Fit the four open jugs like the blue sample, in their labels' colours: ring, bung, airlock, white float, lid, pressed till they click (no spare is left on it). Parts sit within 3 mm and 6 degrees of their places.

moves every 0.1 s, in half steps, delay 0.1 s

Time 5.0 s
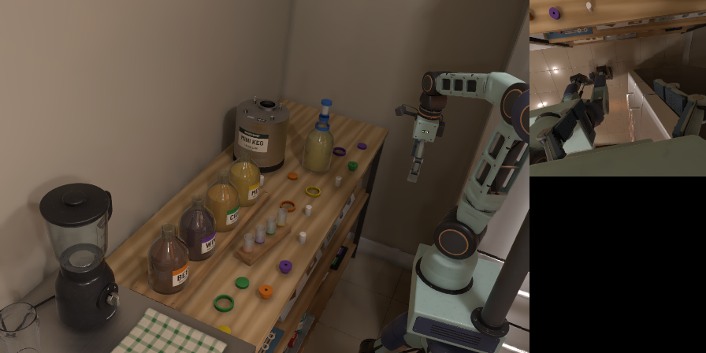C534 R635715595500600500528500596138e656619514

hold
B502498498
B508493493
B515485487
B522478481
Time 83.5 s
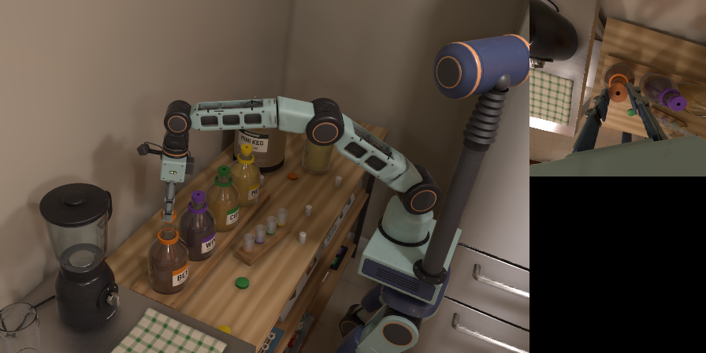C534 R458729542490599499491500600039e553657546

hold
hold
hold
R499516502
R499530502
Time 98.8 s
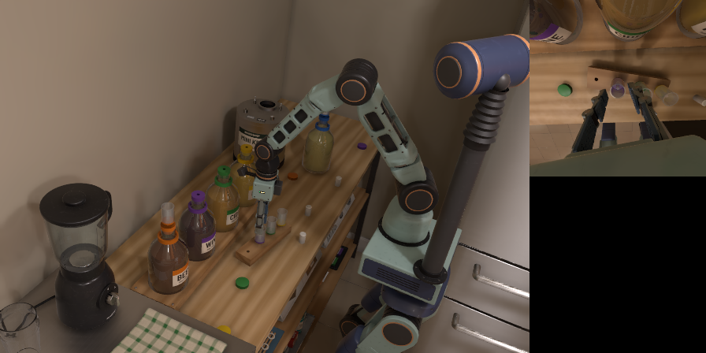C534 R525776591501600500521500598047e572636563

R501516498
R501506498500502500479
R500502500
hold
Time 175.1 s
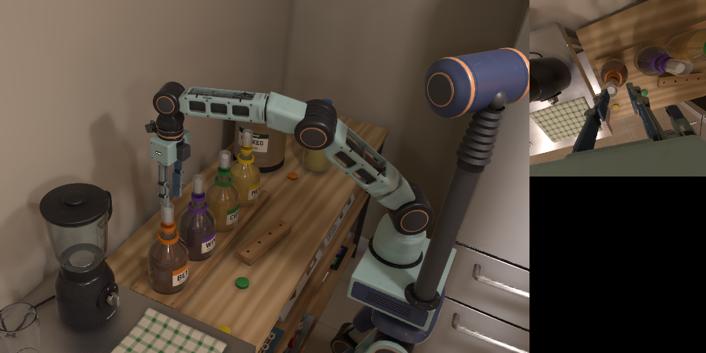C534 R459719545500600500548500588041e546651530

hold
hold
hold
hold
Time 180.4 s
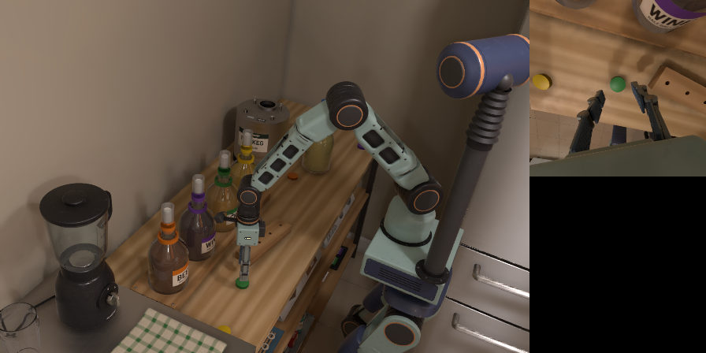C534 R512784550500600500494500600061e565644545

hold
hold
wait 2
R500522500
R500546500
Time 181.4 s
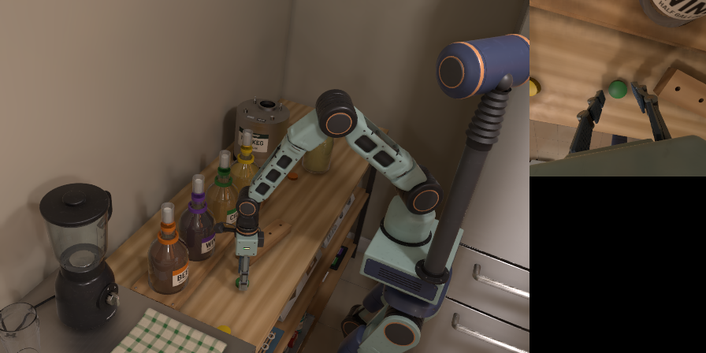C534 R512795550500600500494500600061e559650545

R500504500
R500502500500500500500
hold
hold
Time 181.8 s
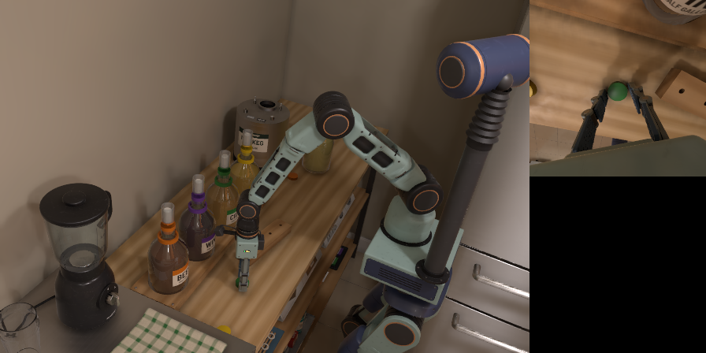C534 R513797550500600500494500600042e558651546

hold
hold
hold
hold
R499478502
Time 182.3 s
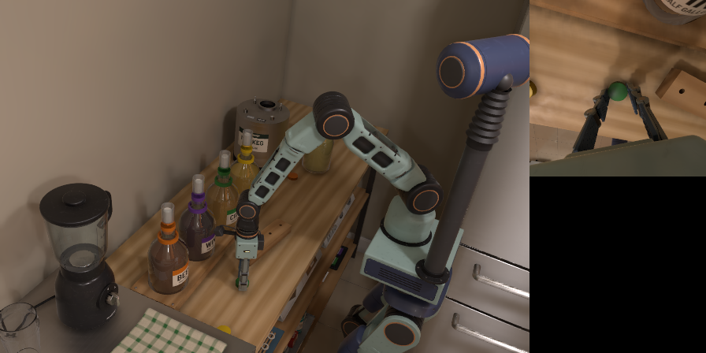C534 R512797550500600500494500600040e558652546

R498454508500502500500
R496428523500506500500
R492414537500512500500
R489410547501514498500
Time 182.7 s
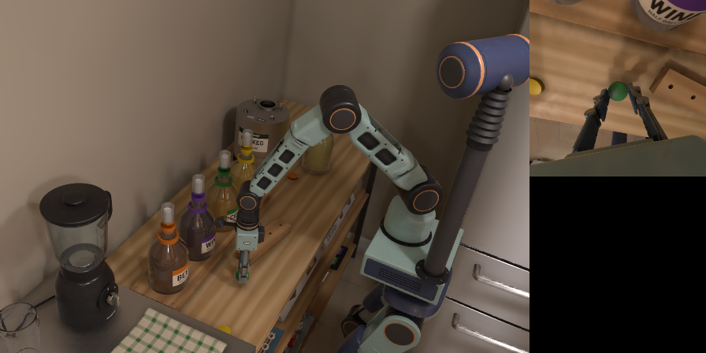C534 R512787552499600500496500600040e563646547

R484412555501514498500
R483414560501514498500
R484414563500514500500
R484414558500514500500
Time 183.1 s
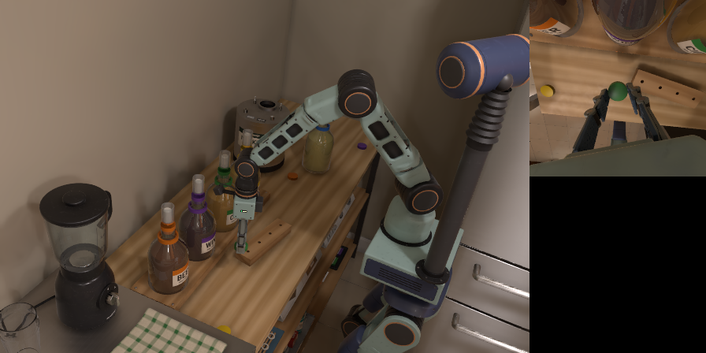C534 R509768563500600500506500600040e571637551

R485416556500514500500e525482513
R484414558500514500500e522486510
R484412558500514500500
R484412558501514498500
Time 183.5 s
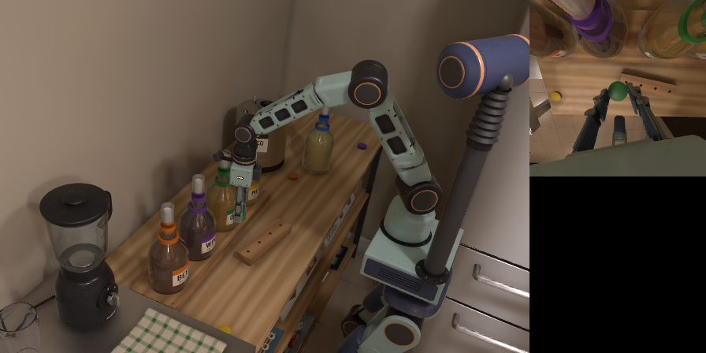C534 R506749576499600500517500599040e578633555

R484416558501514498500
R481418561500514500500
R477422566500514500500
R474430571500514500500
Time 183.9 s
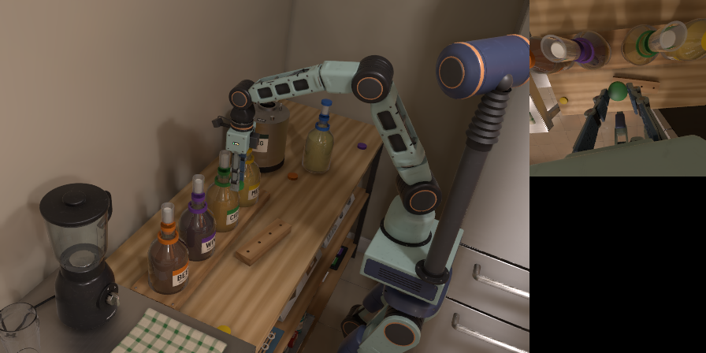C534 R503730589500600500528500596040e580631559

R470436575500514500500
R469450577500512500500
R467464576500510500500
R473480558
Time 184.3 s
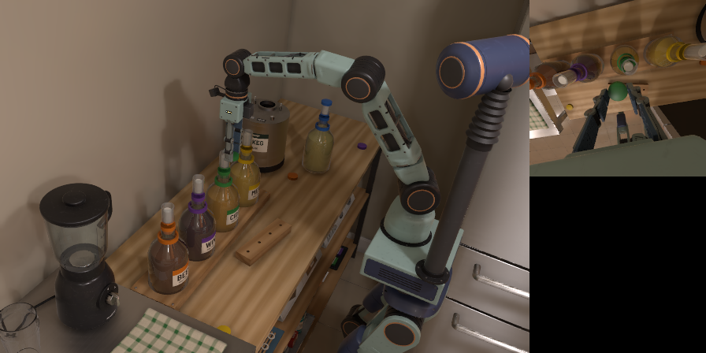C534 R497716605500600500537500593040e575635566

R479492539
R488498521
R493500508
hold
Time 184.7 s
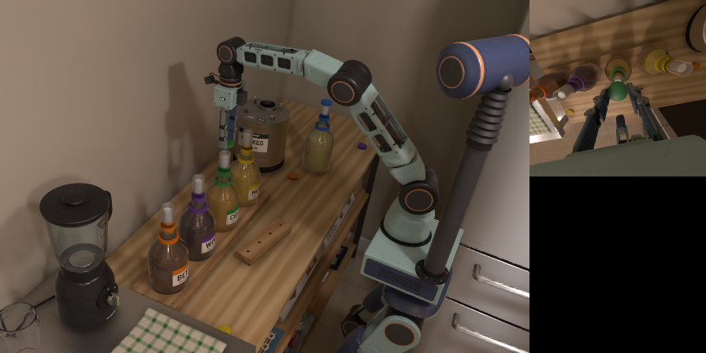C534 R493713614500600499539500592040e569641571

R499500502
hold
hold
hold
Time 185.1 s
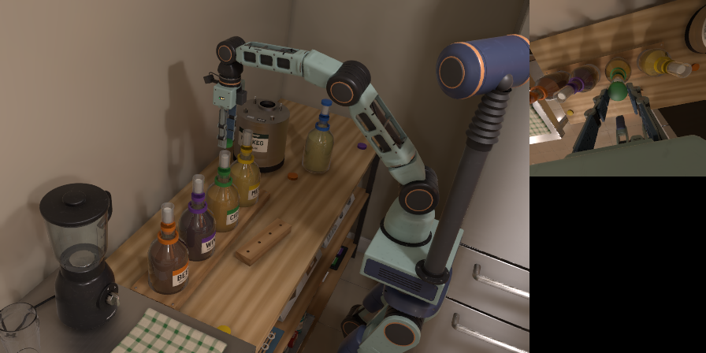C534 R492713615500600500539500592040e569641571

R500524500
R499544502
R499544502
R499530502
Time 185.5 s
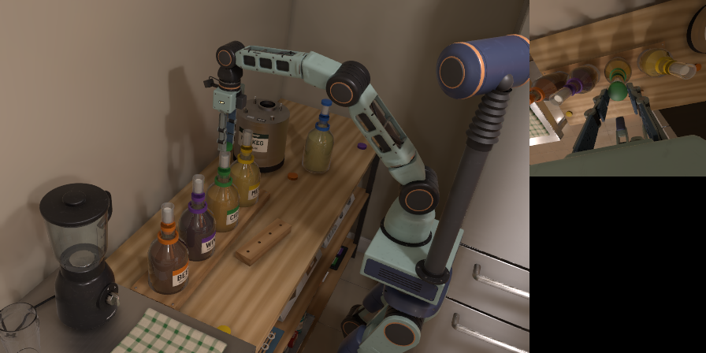C534 R492718615500600500539500592040e568642571

R500524500
R500526500
R500526500
R500532500
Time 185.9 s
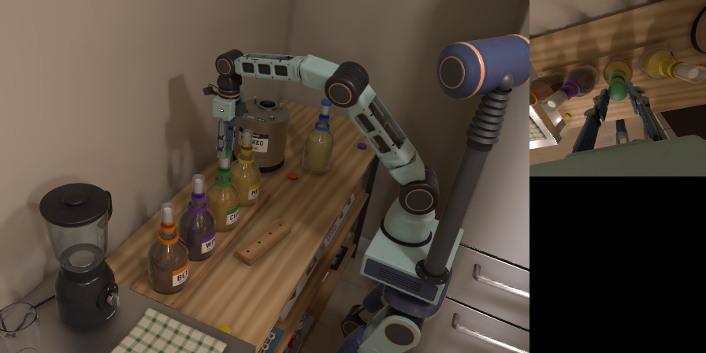C534 R492723615500600500539500592040e567642571

R499534502
hold
hold
hold
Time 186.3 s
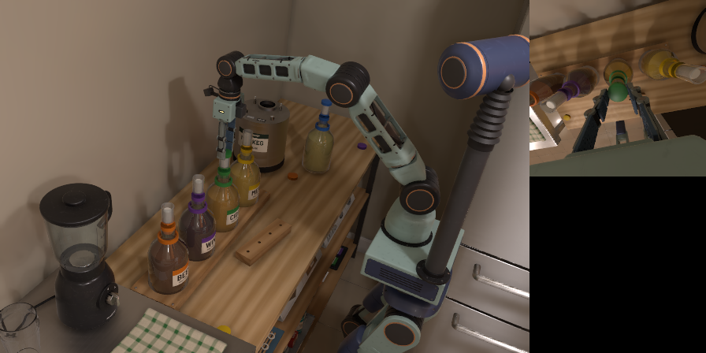C534 R492724615499600500539500592041e567642571

R500516500
R500506500
R500502500
R500500500499500497520
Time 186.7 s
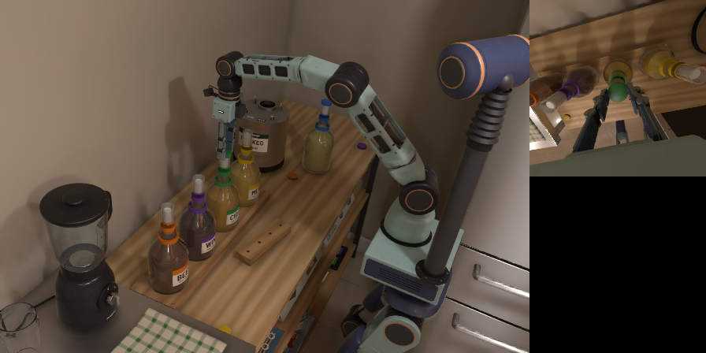C534 R492724615500600500539500592040e568642571

hold
R500500500500500500500
hold
hold
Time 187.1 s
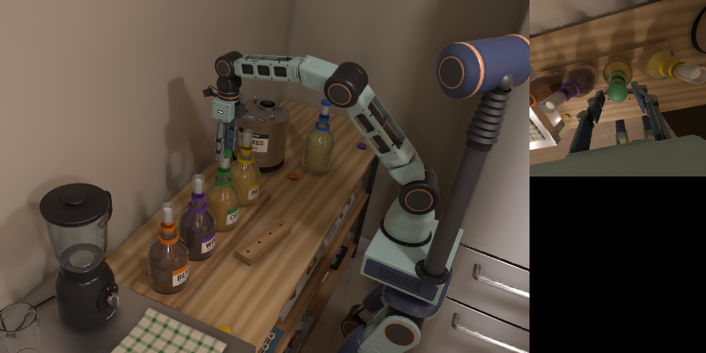C534 R492724615500600500539500592061e567642571

hold
R503478502
R511458509500502500500
R528456523502506501500
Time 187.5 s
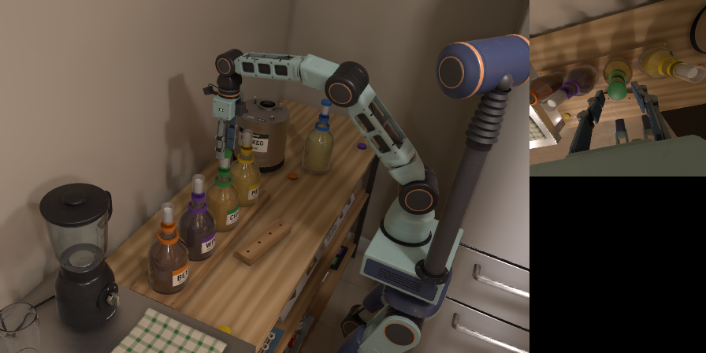C534 R492721615500600500539500592061e568642571

R547472539502510501500
R562492555503514502500
R571512568505518503500e536474502
R576530573505520503500e530480504
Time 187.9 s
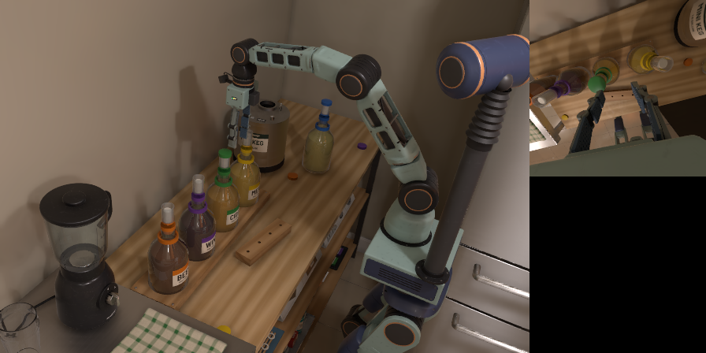C534 R504716625499600502547499588061e574637572

R570542569505518503500
R565552571505518503500
R561558571505518503500
R556564570503520502500
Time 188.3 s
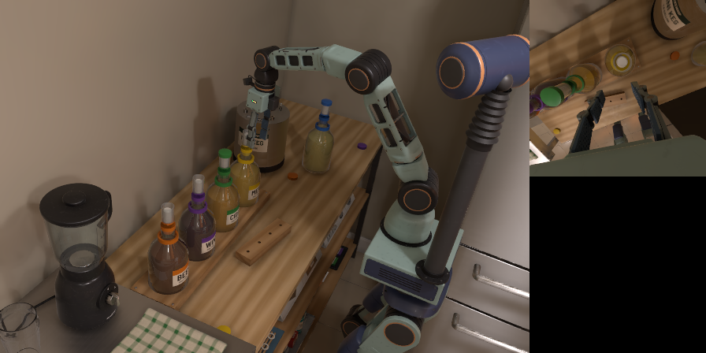C534 R519726640496600506559498581061e580633574

R551566567505520503500
R550570569505518503500
R548570568505518503500
R544572568505518503500
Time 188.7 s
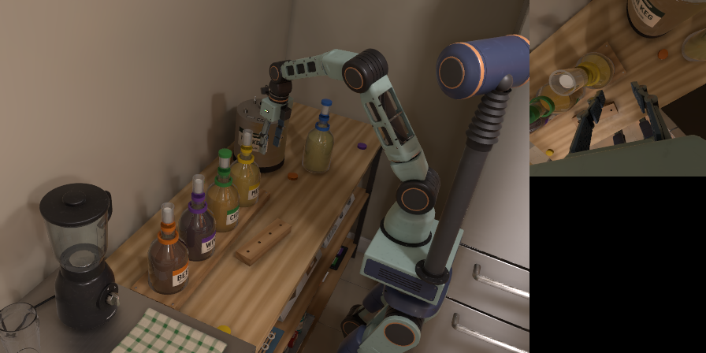C534 R530740655495599509570497572061e579636581

R543574569504518505500
R542572571504518505500
R543570572506520506500
R543568572506520506500
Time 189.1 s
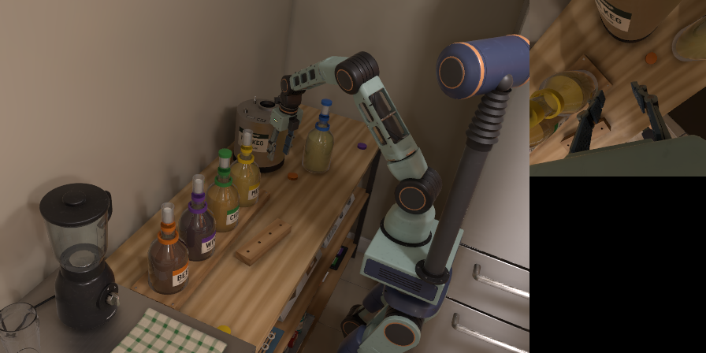C534 R540756670494599513579497561061e577642591

R546568571504518505500
R545568573504518505500
R543566572505518508500e500546558
R543562569504514505500
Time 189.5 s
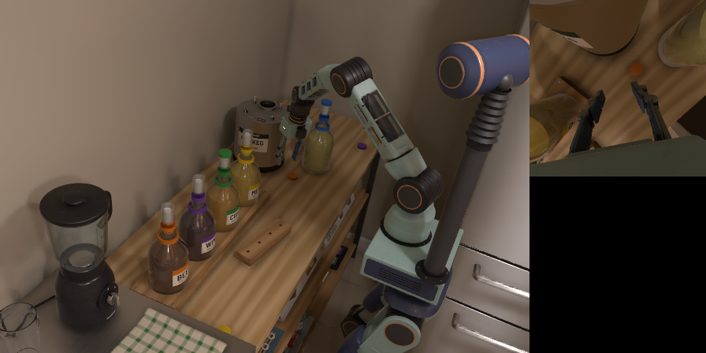C534 R549771686492598516587499549061e576651604

R540556566502510504500
R531546551
R520530533
R508516514
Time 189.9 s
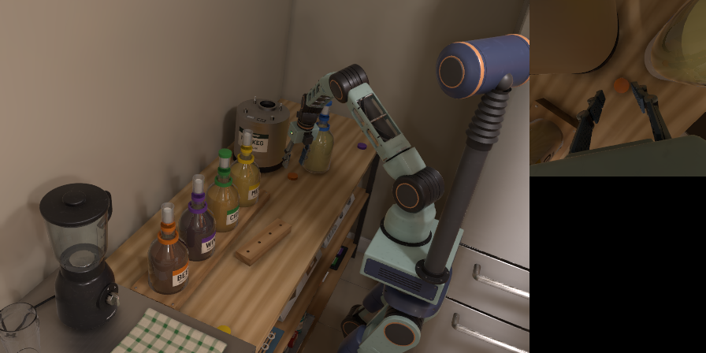C534 R557783698491598518590500544061e578661616

R503506506
hold
hold
hold
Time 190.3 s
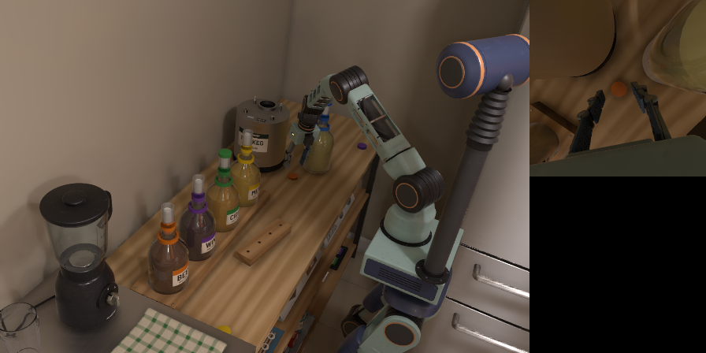C534 R558784700491598518590500544061e578663618

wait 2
R500524500
R501546498502502501500
R500554500
R498546499
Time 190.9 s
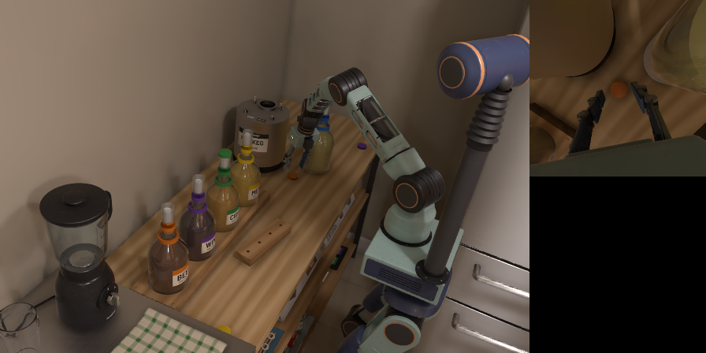C534 R558789700491598519590500543061e578666619

R498528499
R500514500500500500472
hold
R500502500
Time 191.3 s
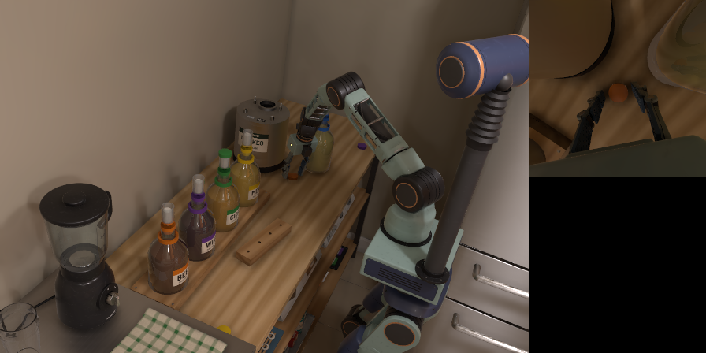C534 R558796700491598519590500543061e577669621

hold
hold
hold
hold
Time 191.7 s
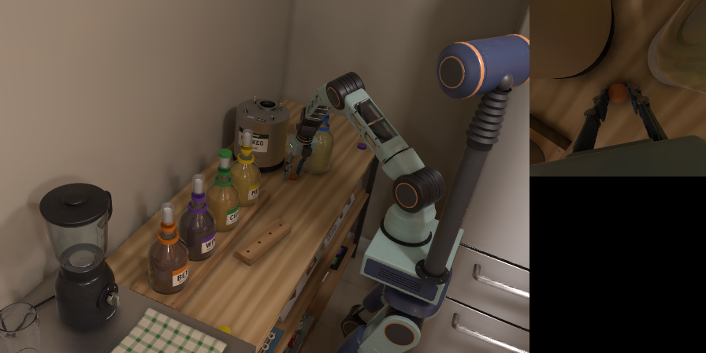C534 R558796700491598519590500543041e577670622

hold
hold
R497480494500498500500
R494458483
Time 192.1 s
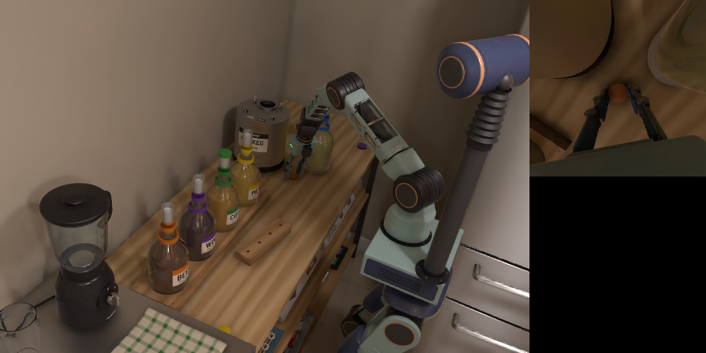C534 R558796699491598519590500543040e577670622

R482442459501492498500
R471440434499484497500
R464444419498480496500
R464448411497480498500
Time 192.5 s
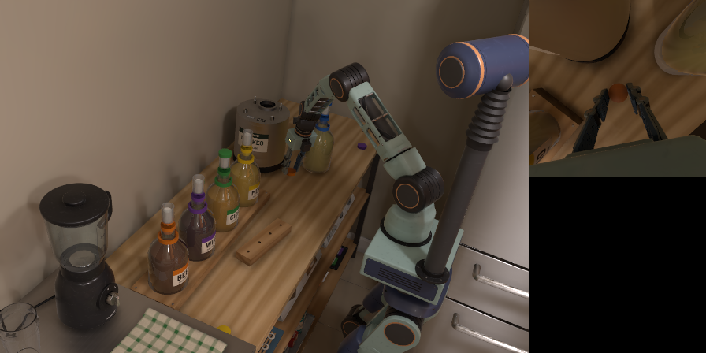C534 R553783689490598519586499551040e577659614

R462454410497480498500
R461456409497480498500
R461458409497480498500
R460458407498480499500e502460434
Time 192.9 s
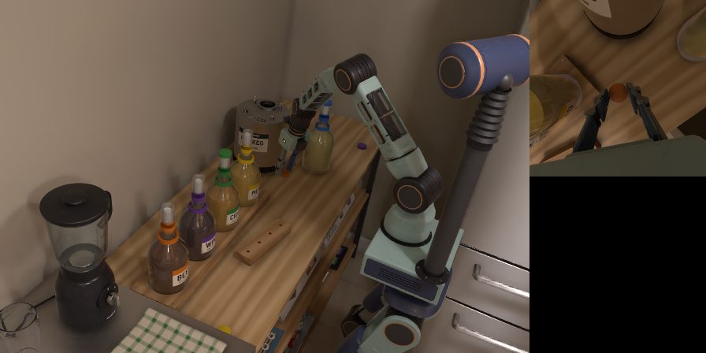C534 R545773669488598516578499563040e578647600

R462460408498480499500
R461460409498480499500
R460460411497480498500
R459460408497480498500
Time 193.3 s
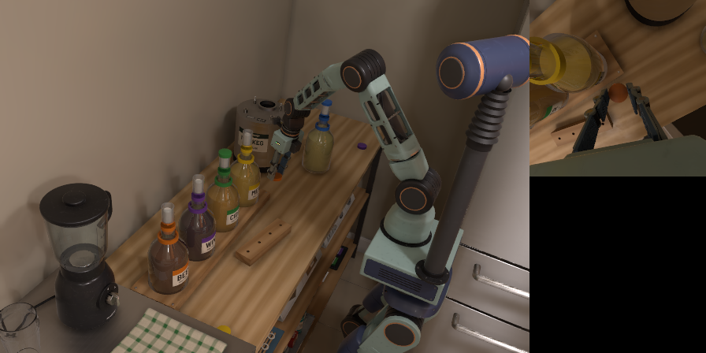C534 R536764650487598513567499574040e579638586

R459458408498480499500
R459458408500480500500
R460458411498480499500
R457458412498480499500
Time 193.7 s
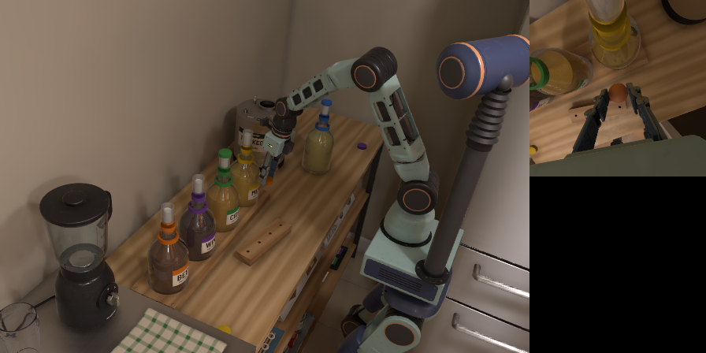C534 R527755629486598511555499583040e583631574

R456458414497480501500
R455456411497480501500
R454456413499480502500
R450458415500482500500
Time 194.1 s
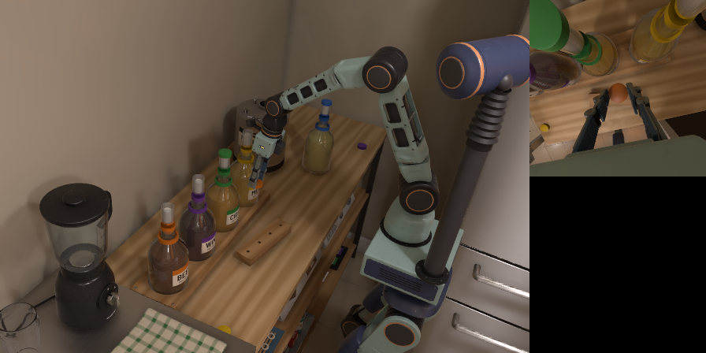C534 R517746610484598507542500591040e588628566

R449458414500480500500
R448458416499480502500
R448458418499480502500e496500475
R445458416499480502500
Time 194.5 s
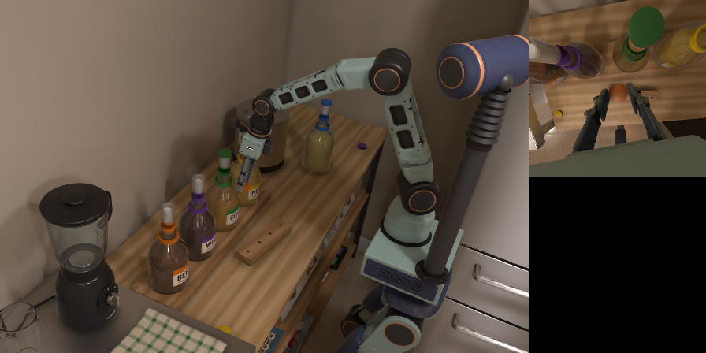C534 R506736592483598505529500596040e590626560

R440460416499480502500
R440462421499480502500
R437462421499480502500
R435464422499480502500
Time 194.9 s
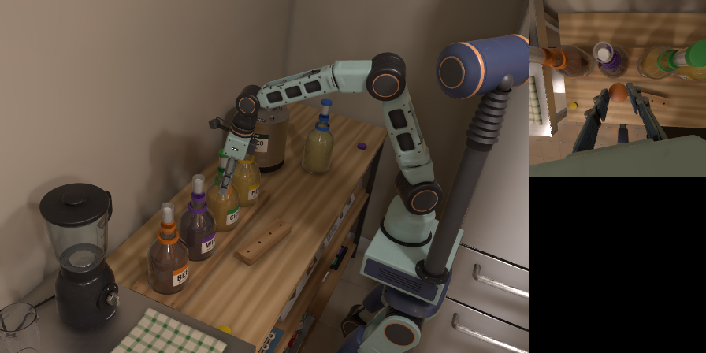C534 R493728574482598503514500599040e587627555

R431466424499480502500
R428466425501480503500
R426468428500480504500
R425470430500482504500
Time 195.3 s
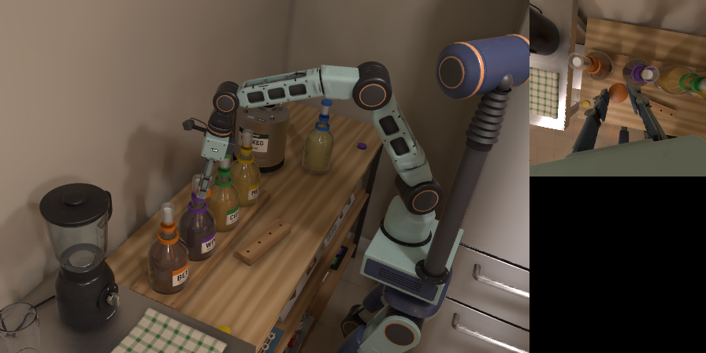C534 R478720558481598500499499600040e578633551

R423472438499488502500
R428478446
R444484460
R461488475
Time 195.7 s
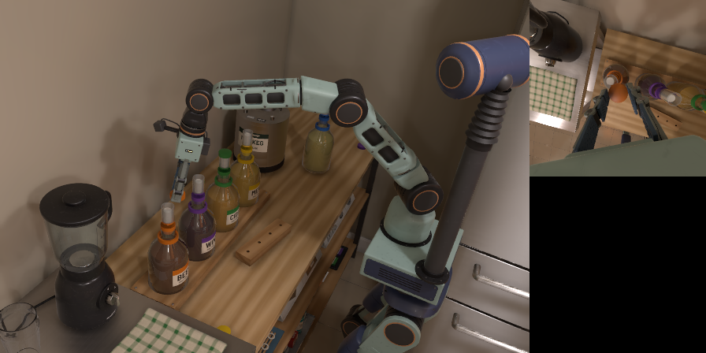C534 R462714545481598499491500600040e565643548

R479494488
R491498495
R497498498499500502500
hold
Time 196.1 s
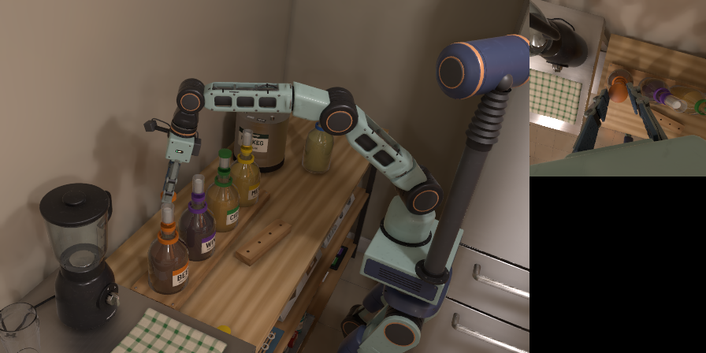C534 R458713542480598499492500600040e560649547

hold
hold
hold
R500522500
R498542499
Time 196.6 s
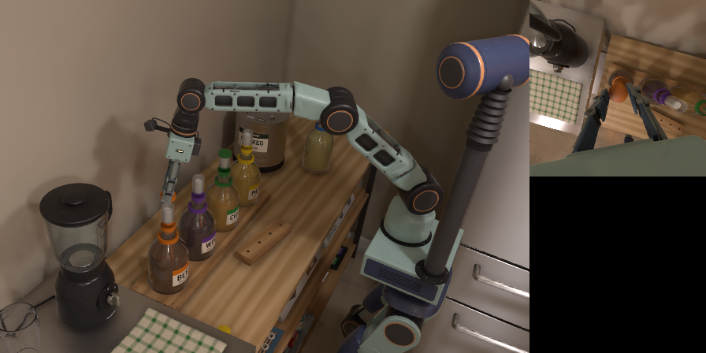C534 R458713542479598498492500600040e560649547

R498542499
R500530500
R500524500
R500524500
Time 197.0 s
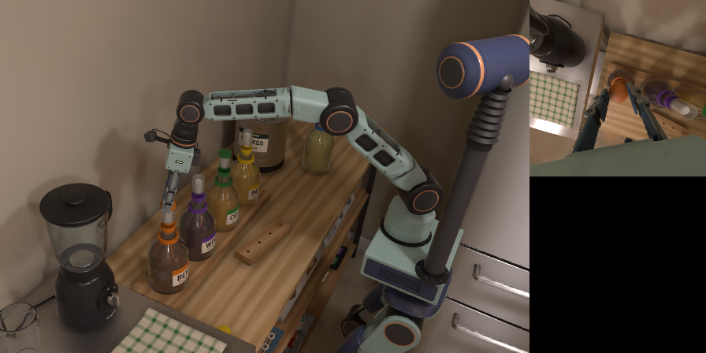C534 R458722542479598498492500600040e560649546

R500528500
R500536500
R500536500
hold
